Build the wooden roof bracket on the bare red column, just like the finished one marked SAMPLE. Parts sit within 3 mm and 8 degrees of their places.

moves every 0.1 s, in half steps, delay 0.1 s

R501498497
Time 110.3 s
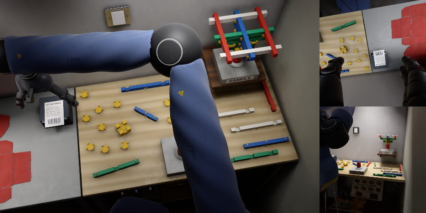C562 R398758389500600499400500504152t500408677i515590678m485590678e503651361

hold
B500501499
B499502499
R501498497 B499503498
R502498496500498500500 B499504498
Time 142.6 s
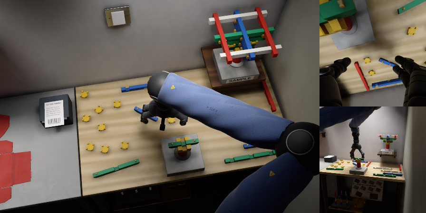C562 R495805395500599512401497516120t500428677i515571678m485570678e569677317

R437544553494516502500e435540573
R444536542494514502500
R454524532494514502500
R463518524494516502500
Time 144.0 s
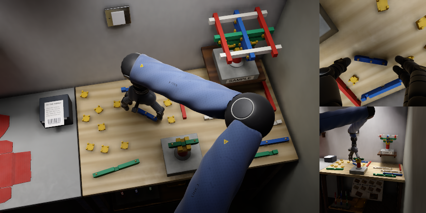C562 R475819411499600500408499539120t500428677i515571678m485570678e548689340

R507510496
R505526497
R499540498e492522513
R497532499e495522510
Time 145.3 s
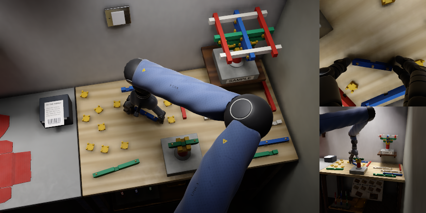C562 R477827411499600500408499539120t500428677i515571678m485570678e548694341

Rt500512500i500488500m500489500
Rt500495500i500488500m500501500
Rt500496500i500500501m500499500
Rt500500501i500500501m500496500
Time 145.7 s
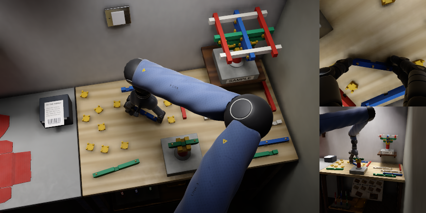C562 R477827411499600500408499539105t500433677i515556678m485566678e548694341

Rt500509500i500497500m500491500
hold
Rt500509500i500494499m500492500
Ri500496500m500489500
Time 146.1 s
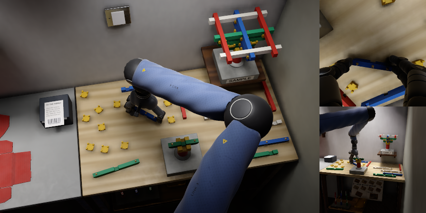C562 R477827411499600500408499539101t500435677i515553678m485565678e548694341

hold
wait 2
R499480498
R501462497500502500500
R515446486500512500500
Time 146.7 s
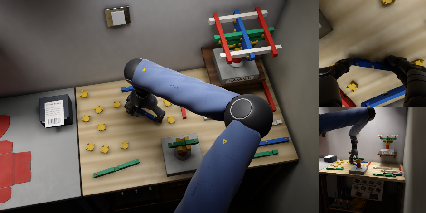C562 R477825411499600500408499539100t500435677i515551678m485564678e548693341

R530438473499522498500
R541426464500526500500e541464457
R541418461500528500500e544458450
R540412459500528500500e543460448
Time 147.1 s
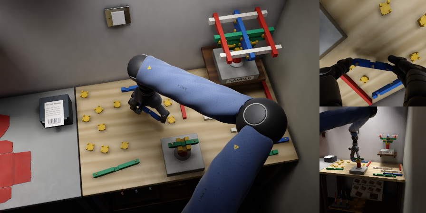C562 R483813406499600501414499551100t500435677i515551678m485564678e555686334

R539414458499528498500e540462448
R540416455497528499500e541464445
R544420450497528499500e540460441
R549432444497528499500e534444430
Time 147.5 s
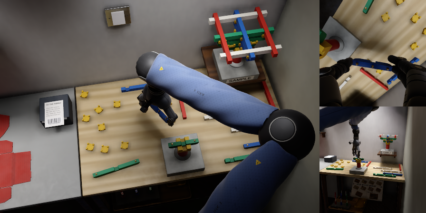C562 R492795397499600501427499568100t500435677i515551678m485564678e565677321

R556446435497528499500e538450423
R556468425499528498500e552480426
R554492422499526498500e561506432
R543508427498526501500e556518442
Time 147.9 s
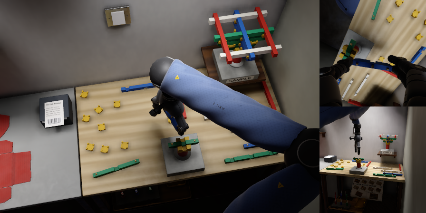C562 R503783383500600501443499582100t500435677i515551678m485564678e574667304

R531514437498528501500e544520454
R519512452497528499500
R512510464497526499500
R505508475499520498500
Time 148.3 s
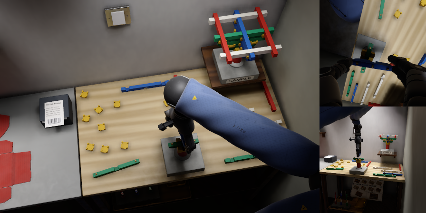C562 R511786369499600501461499592100t500435677i515551678m485564678e584671293

R502504484499514498500
R500500493
hold
R497498499500500500500
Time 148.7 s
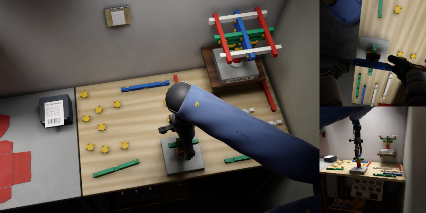C562 R513788366500600500471500596100t500435677i515551678m485564678e586672292

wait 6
R498498497
R495504496
R495508496503498501500
R496508498
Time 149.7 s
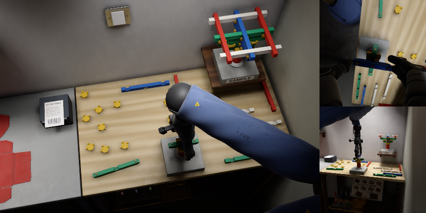C562 R512788365500600500471500596100t500435677i515551678m485564678e586672292

R497508499
R497508499
R497506499
R496506498
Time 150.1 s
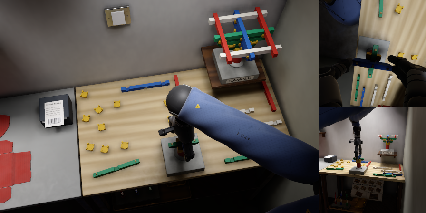C562 R512791366500600501471499596100t500435677i515551678m485564678e587674292

R496506498
R497506499
R497506499
R497508499
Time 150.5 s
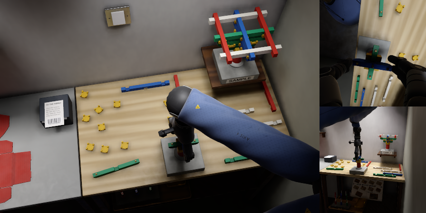C562 R512793366500600501471499596100t500435677i515551678m485564678e587675293

R498506497e500504500
hold
hold
R497496499
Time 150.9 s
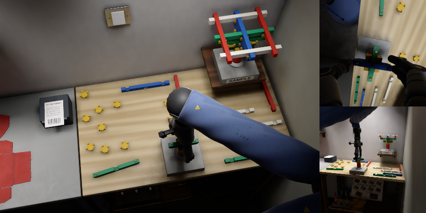C562 R512794365500600501471499596100t500435677i515551678m485564678e587675293

hold
hold
Rm500491501
Rt500503500m500496500
Rt500499500m500501500
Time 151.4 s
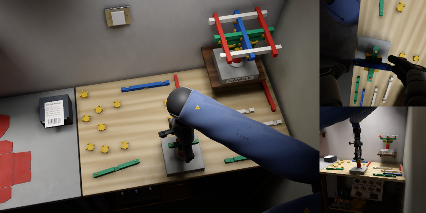C562 R512794366500600501471499596100t500435677i515551678m485564678e587675293

Rt500498500i500502500m500502500
Rt500497500i500504500m500503500
Rt500496500i500505500m500504500
Rt500492500i500516500m500508500
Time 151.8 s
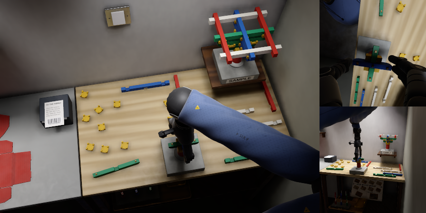C562 R512794366500600501471499596105t500433677i515553678m485567678e587675293

Rt500496500i500516500m500505500
Rt500499500m500501500
Rm500498500
hold
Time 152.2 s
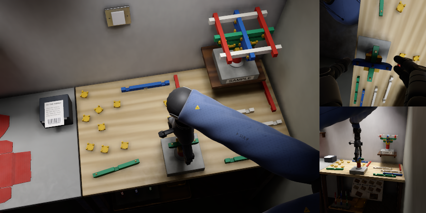C562 R512794366500600501471499596119t500428677i515568678m485571678e587675293

hold
hold
R499486498
R497472499
R496474498
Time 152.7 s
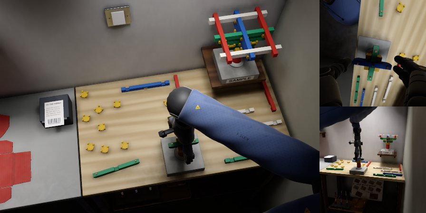C562 R512793365500600501471499596118t500429677i515569678m485570678e587675293

R496486498
hold
hold
R497498499
hold
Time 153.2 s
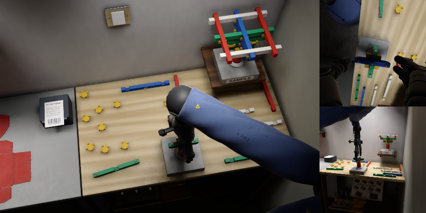C562 R512790365500600501471499596118t500429677i515569678m485570678e587674292

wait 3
R465488501500490500500t500507500i500494500m500492500
R432478501500480500500t500512500i500489500m500487500e469480532
R413480506500474500500t500512500i500489500m500487500e456476546
R408490512502474499500i500488500m500487500e454484554
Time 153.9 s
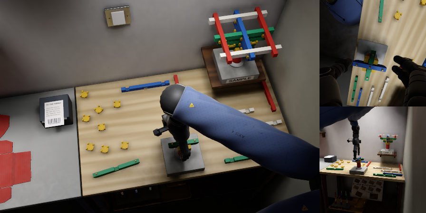C562 R506788366499600501464499593108t500434677i515565678m485564678e583671296

R412506519501476502500t500504500i500488500m500487500e453498559
R415518524501476502500t500503500i500488500m500487500e452506562
R419530526501474502500t500506500i500488500m500488500e453514564
R424542526501474502500t500508500i500488500m500488500e453522564
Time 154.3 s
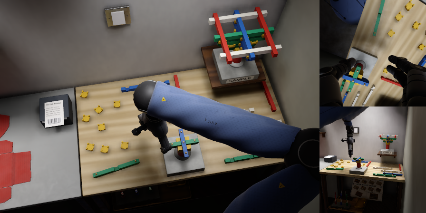C562 R487789370499600501447498585085t500442677i515551678m485549678e571669309

R429550527501476502500t500509500i500488500m500488500e457528562
R433556525503476501500t500512500i500488500m500488500e457534562
R435558525504474502500t500512500i500488500m500489500e459538558
R440560522502474503500t500512500i500494500m500495500e463544553
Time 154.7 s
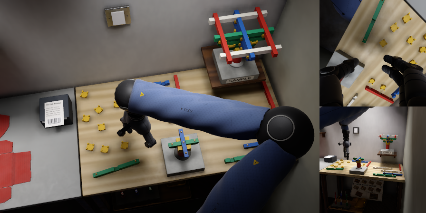C562 R472800376498600502432498573062t500452677i515537678m485535678e560673324

R447556518501476502500t500512500i500494500m500496500e464540547
R455552515503476501500t500504500i500499500m500500501e468534540
R463540510503474501500t500502499i500495499m500496500e476528530
R474528507503476501500t500503500i500498500m500499500e484520520
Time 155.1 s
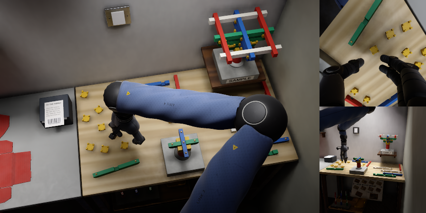C562 R460813381497600502419497559041t500466677i515529678m485529678e550681335

R483518504501482502500t500503500e493514512
R488510500501488502500t500505499i500498499m500498499
R493502500501492502500t500501500i500501500m500499500
Rt500502500i500498500m500498500
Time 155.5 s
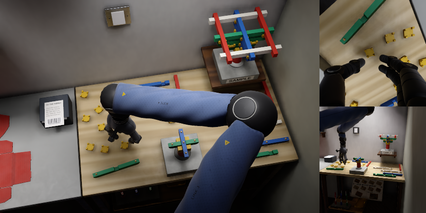C562 R456818382496600502412495547037t500468676i515527678m485527678e547683338

Rt500502501i500501501m500501501
Rt500502500i500499500m500499500
R499498498i500501500m500501500
hold
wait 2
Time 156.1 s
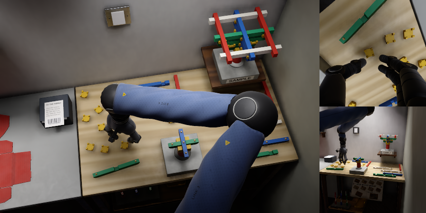C562 R456818382495600502411495545034t500471676i515527678m485527678e548683338

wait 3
R503502498
R508510495
R507528496
R502542499
R499534498
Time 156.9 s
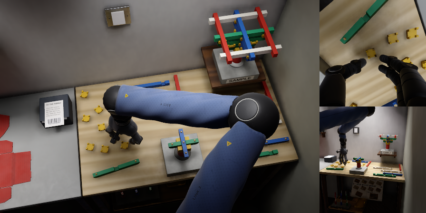C562 R458821382495600502411495545034t500471676i515527678m485527678e549686338

R497516499
R496502498
hold
hold
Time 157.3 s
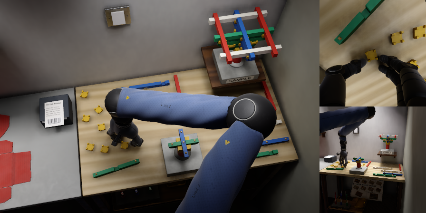C562 R458826382495600502411495545034t500471676i515527678m485527678e549689339

hold
Rt500503500i500496500m500496500
Rt500504500i500495500m500495500
Ri500495500
Rt500504500i500495500m500495500
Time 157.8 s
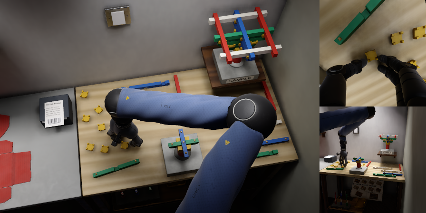C562 R458826382495600502411495545029t500473676i515525678m485525678e549689339

Rt500504500i500495500m500495500
Rt500504500i500495500m500495500
Rt500499500i500500499m500495500
Ri500500499m500495500
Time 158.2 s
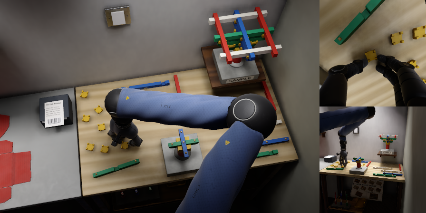C562 R458826382495600502411495545021t500476677i515521679m485519678e549689339

Rm500495500
Rm500495500
Rm500495500
Rm500495500
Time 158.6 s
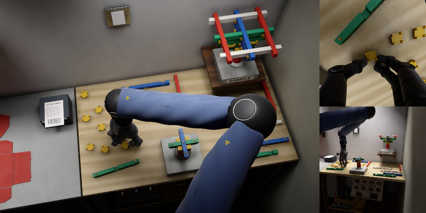C562 R458826382495600502411495545021t500475677i515522678m485514678e549689339

Rm500495500
Rt500502500i500499500m500499500
Rt500505499i500497499m500498499
hold
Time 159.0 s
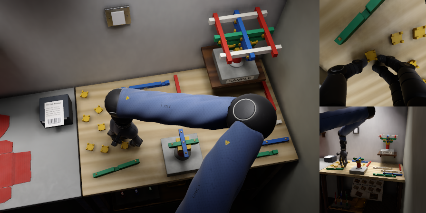C562 R458826382495600502411495545018t500475677i515522678m485509678e549689339

Rt500505499i500495499m500498499
Rm500498499
Ri500494499
hold
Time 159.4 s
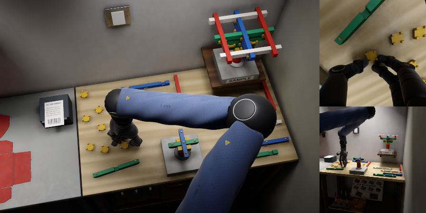C562 R458826382495600502411495545015t500477676i515522678m485507677e549689339

hold
R499480498t500504499m500499500e497486495
R502462499
R523450502502496499500
